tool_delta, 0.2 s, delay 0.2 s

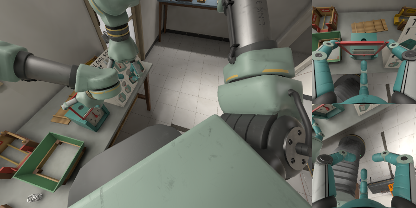R -103 304 332, 0 100 0, 95 0 32, 42, tips 0 -29 133, 25 15 133, -25 14 133. L -301 381 272, -68 69 26, -2 -36 93, 91, tips 0 66 146, 60 -39 146, -19 -11 142. Base. Camera 634, 0 84 55, 100 0 0

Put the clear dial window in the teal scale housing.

R500500500t500500500i500500500m500500500 L493498510500498500485t500478501i478531500m500500500
